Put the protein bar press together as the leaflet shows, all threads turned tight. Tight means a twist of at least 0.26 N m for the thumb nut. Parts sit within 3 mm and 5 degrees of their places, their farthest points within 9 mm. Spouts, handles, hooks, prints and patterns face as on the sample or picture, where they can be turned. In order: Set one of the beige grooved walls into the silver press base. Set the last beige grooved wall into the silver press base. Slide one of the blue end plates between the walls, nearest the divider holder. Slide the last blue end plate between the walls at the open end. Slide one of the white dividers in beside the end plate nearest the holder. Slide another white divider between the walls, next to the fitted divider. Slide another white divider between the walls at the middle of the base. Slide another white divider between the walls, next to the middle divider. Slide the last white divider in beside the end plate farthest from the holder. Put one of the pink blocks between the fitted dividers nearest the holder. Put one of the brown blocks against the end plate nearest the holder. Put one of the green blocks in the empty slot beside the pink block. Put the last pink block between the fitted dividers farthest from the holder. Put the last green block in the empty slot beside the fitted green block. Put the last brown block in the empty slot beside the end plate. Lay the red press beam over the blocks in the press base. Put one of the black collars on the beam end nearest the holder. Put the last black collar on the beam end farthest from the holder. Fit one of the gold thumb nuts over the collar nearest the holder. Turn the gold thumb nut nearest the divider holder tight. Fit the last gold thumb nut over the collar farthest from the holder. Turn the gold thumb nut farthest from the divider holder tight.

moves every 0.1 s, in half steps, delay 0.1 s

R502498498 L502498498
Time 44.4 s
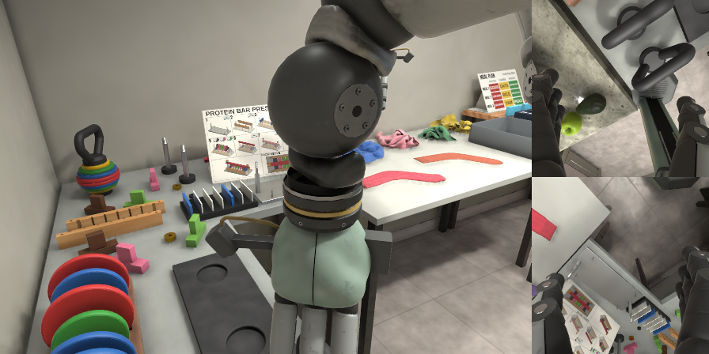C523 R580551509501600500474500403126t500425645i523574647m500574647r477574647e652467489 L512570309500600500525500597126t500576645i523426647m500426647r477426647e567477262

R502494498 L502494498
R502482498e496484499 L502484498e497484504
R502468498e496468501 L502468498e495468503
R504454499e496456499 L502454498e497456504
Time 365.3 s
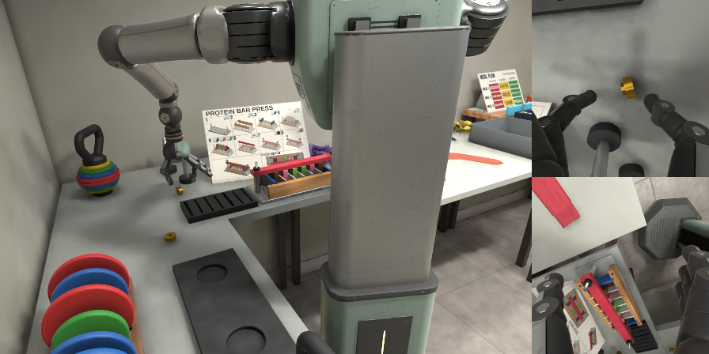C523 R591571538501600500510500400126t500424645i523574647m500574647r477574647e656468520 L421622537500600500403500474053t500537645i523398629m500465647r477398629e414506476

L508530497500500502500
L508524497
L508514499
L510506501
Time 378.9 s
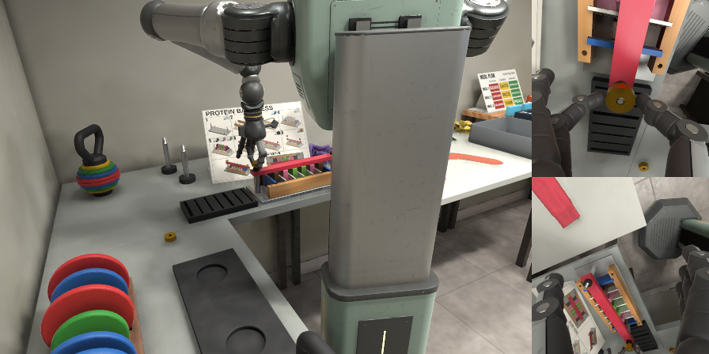C523 R592571539500600500510500400126t500424645i523574647m500574647r477574647e656468520 L489604528499600500550501413035t500527644i523421645m500475646r477411640e433491503

L502498498500494500500i500487491m500498500r500494495
L502498498500480500500i500488492
L502498498500466500500i500490493r500496497
L500498498500454500500r500489491e498504500
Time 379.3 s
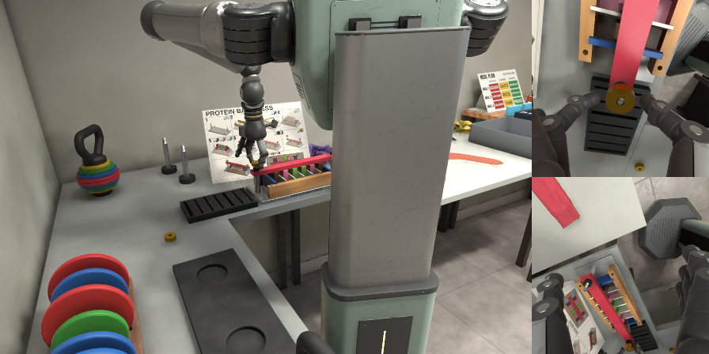C523 R592571539500600500510500400126t500424645i523574647m500574647r477574647e656468520 L489603528499600500555500417043t500531645i523404634m500470646r477407637e433492503

L500498498500442500500r500490491
L500498498500420500500i500499499r500494495
L500498498500404500500i500498498r500497497e500510500
L501500496500398500500r500497497
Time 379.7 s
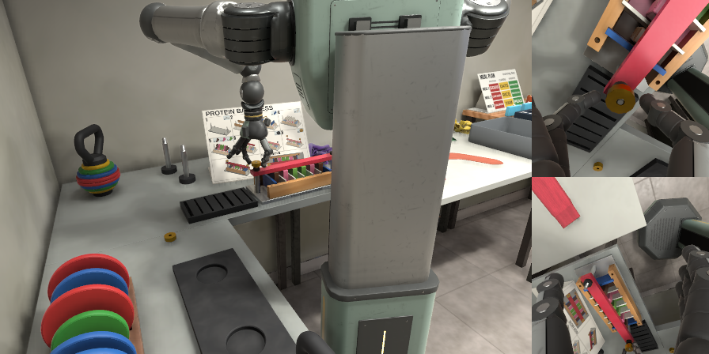C523 R592571539500600500510500400126t500424645i523574647m500574647r477574647e656468520 L489603528499600500587501450043t500531645i523399631m500470646r477400631e432493503

L502498498502398500500r500498498
L500498498500396500500i500497497r500497497e500510500
L500498498500398500500
L501500496500396500500
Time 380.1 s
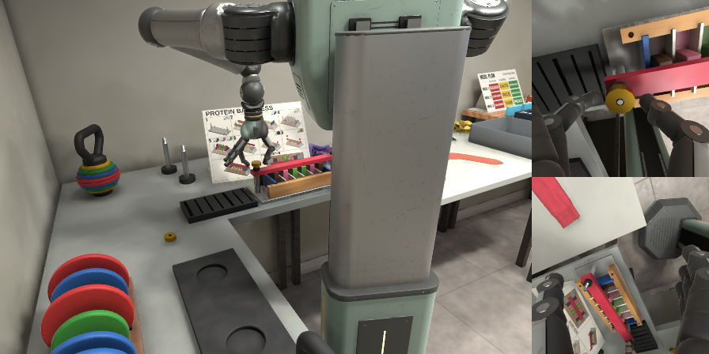C523 R592571539500600500510500400126t500424645i523574647m500574647r477574647e656468520 L489603528499600500597501524043t500531645i523400631m500470646r477399631e431495502

L501500496500396500500
L500498498500396500500e500508500
L500498498500396500500
L500498498500396500500
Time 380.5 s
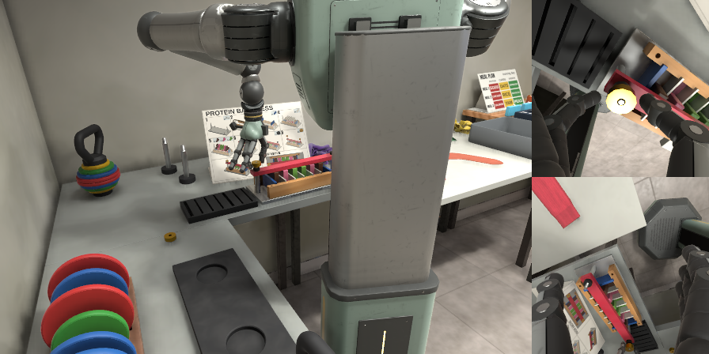C523 R592571539500600500510500400126t500424645i523574647m500574647r477574647e656468520 L489603528499600500551501586043t500531645i523399631m500470646r477399631e430498501

L500498498500396500500
Re498500502 L500498498500396500500e500506500
L500500498500396500500
L502500498500396500500
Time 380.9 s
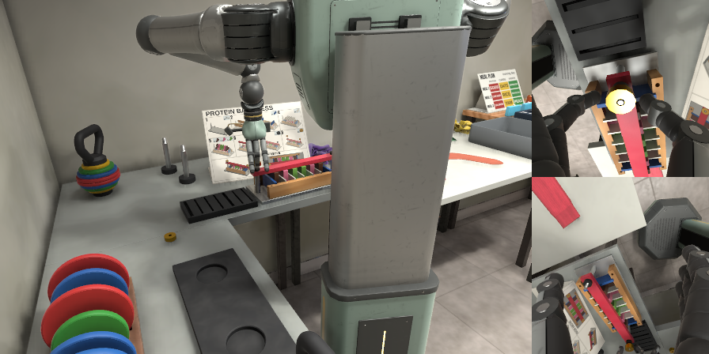C523 R592571539500600500510500400126t500424645i523574647m500574647r477574647e656468520 L489603528499600500476500597043t500531645i523399631m500470646r477399631e429500500

L502498498500398500500
L500498498500398500500e502506502
L500498498500396500500
L500498498500394500500
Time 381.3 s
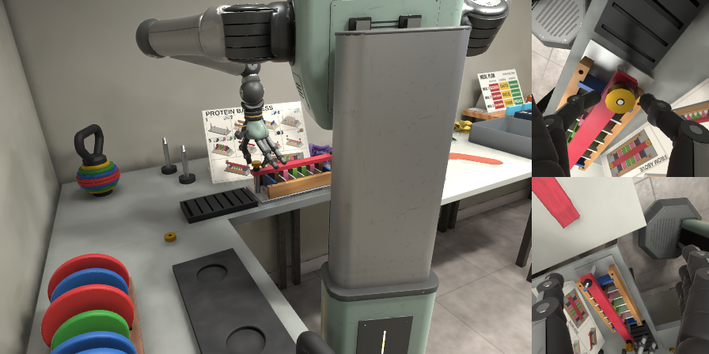C523 R592571539500600500510500400126t500424645i523574647m500574647r477574647e656468520 L490603528499600500415499553043t500531645i523399631m500470646r477399631e429502500

L500498498500396500500
L500498498500396500500e500508500
L500500498500396500500e505488507
L500498498500396500500e505484507
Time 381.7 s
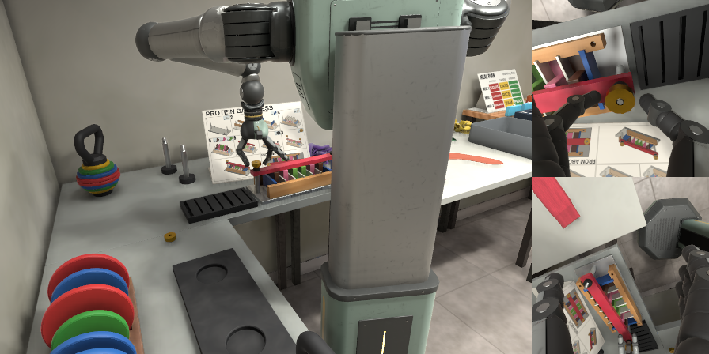C523 R592571539500600500510500400126t500424645i523574647m500574647r477574647e656468520 L490603528499600500403499477043t500531645i523399631m500470646r477399631e429504500

L500498498500398500500
L500500498500398500500
L500498498500396500500t500498500i500498498m500502500r500498498e500510500
L501498496500396500500t500494500m500506500
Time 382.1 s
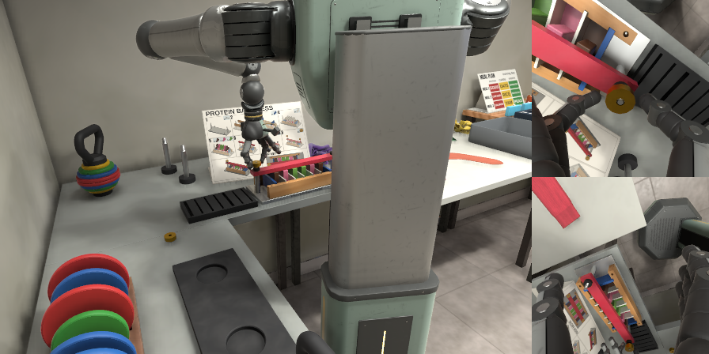C523 R592571539500600500510500400126t500424645i523574647m500574647r477574647e656468520 L490603528499600500447499415043t500531645i523399631m500470646r477399631e429504500

L500498498500402500500t500491500m500509500e500506500
L500498498500424500500t500498500m500503500
L500498498500458500500t500489497i500499499m500517495r500499499
L500500498500504500500t500499500i500497497m500501500r500497497
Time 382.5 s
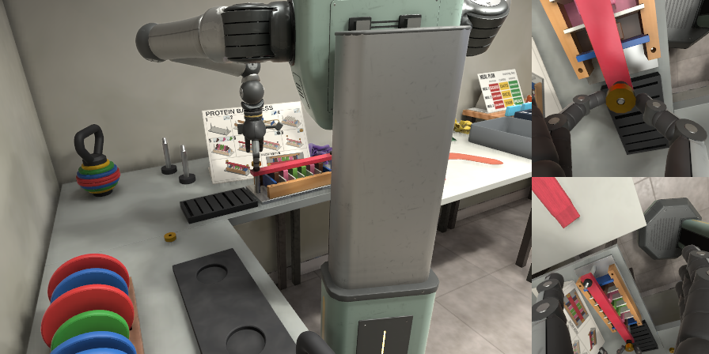C523 R592571539500600500510500400126t500424645i523574647m500574647r477574647e656468520 L489603528499600500513500401031t500525645i523400632m500477646r477400632e429505499

L500500498500546500500t500498500i500497497m500504499r500497497
L501498496502580500500t500485496i500499499m500522492r500499499e505492505
L503498496502602500500t500473489i500502502m500538480r500502502
L503498496500608500500t500470485i500505504m500543474r500505504
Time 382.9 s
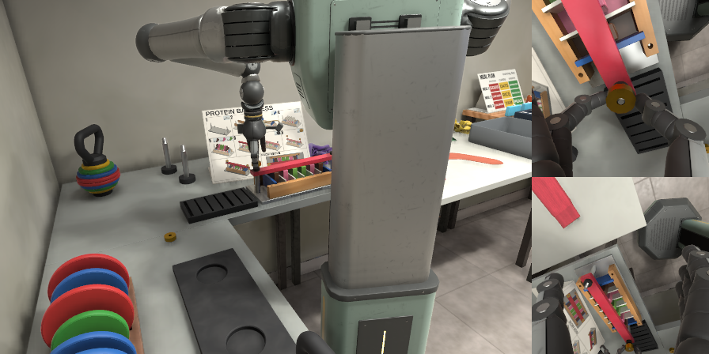C523 R592571539500600500510500400126t500424645i523574647m500574647r477574647e656468520 L489603528499600500486500401026t500524644i523401632m500479646r477401633e429504500

L501498496500608500500t500472486i500506505m500542476r500506504e503486505
L500498498500608500500t500474488i500506504m500539479r500506504
L502498498500606500500t500476489i500505504m500538480r500506504
L503498496500606500500t500477490m500537481r500507504
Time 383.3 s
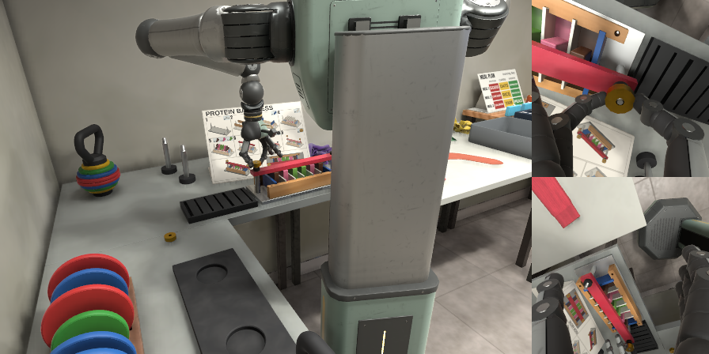C523 R592571539500600500510500400126t500424645i523574647m500574647r477574647e656468520 L489604528499600500419500442024t500522644i523408638m500480646r477408638e429502500

L501498496500606500500m500536482r500507504e509490507
L501498496500606502500r500506503
L501498496500606502500t500478491m500535483r500506503
L501498496500608500500e503486505
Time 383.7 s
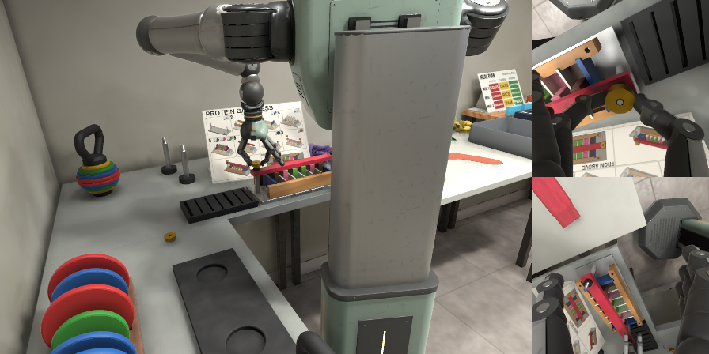C523 R592571539500600500510500400126t500424645i523574647m500574647r477574647e656468520 L490604528499600500401499517024t500522644i523411640m500479646r477416642e430500501

L501498496500606500500i500501501r500505502
L501498496502606500500
L501498496500606500500
L501498496500608500500t500478491m500533484e509488507
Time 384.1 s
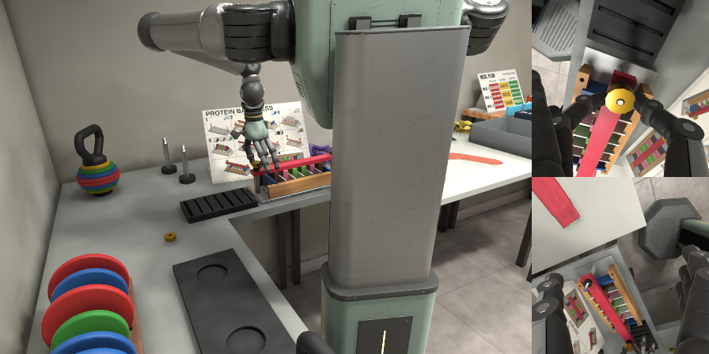C523 R592571539500600500510500400126t500424645i523574647m500574647r477574647e656467520 L490604528500600500443500582024t500522644i523411640m500480646r477421645e430498501

L501498496502606500500
L501498496502606500500t500479491
L500498498500608500500m500532485e509488507
L500498498500608500500
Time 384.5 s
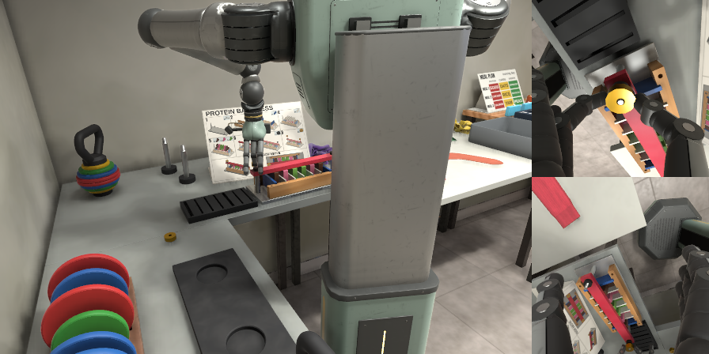C523 R592571539500600500510500400126t500424645i523574647m500574647r477574647e656468520 L490604528500600500520500598024t500522644i523413641m500480646r477422645e431496502

L500498498502608500500
L500498498502606500500e505486505
L500498498502608500500e502498502
L500498498500608500500
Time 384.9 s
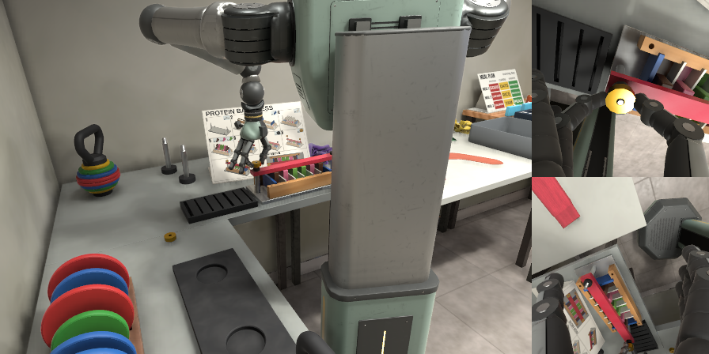C523 R592571539500600500510500400126t500424645i523574647m500574647r477574647e656468520 L490604528499600500584501554025t500522644i523413641m500480646r477422645e432493503

L500498498500606500500
L500498498500606500500
L500498498500606500500
L502498498500608498500
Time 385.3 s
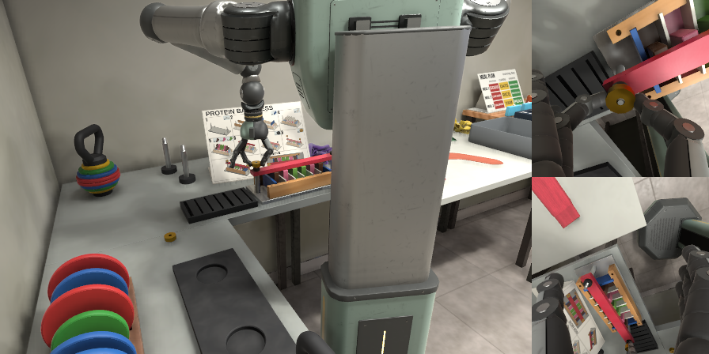C523 R592571539500600500510500400126t500424645i523574647m500574647r477574647e656468520 L489604528499600500597501477025t500522644i523413641m500480646r477422645e433493503

L502498498500600498500t500487496m500520493
L502498498502578500500t500498499i500499500m500504499
L502498498502552500500t500501500m500500501
L502498498500526500500m500500499
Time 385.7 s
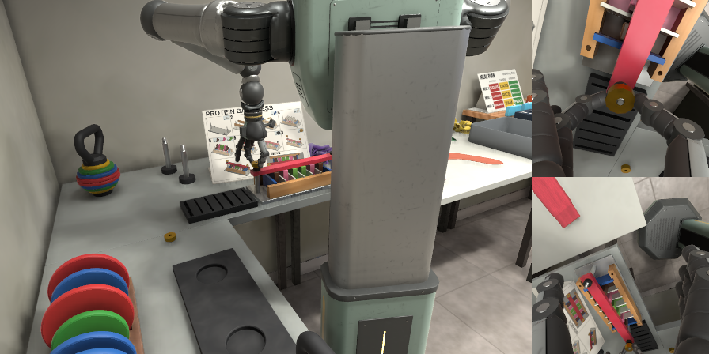C523 R591571538501600500510500400126t500424645i523574647m500574647r477574647e656468520 L489604528499600500559501419026t500523644i523413641m500479646r477422645e433491504

Lt500501500m500500499
Li500501501m500500499
Lt500504500i500502501m500497500
Lt500507500i500494496m500493500r500489494
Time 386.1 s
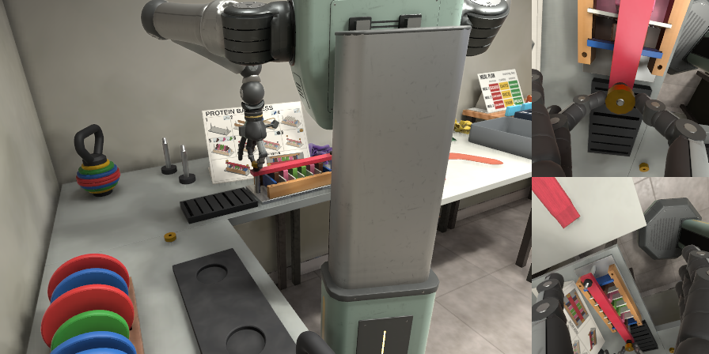C523 R592571539500600500510500400126t500424645i523574647m500574647r477574647e656468520 L490604528499600500550501413030t500525644i523412641m500477646r477422645e433491504

Lt500507500i500491493r500483491
L500500498500498500500t500504500i500487490
L500500498500482500500r500488491e502498502
L500498498500460500500i500492493r500491493
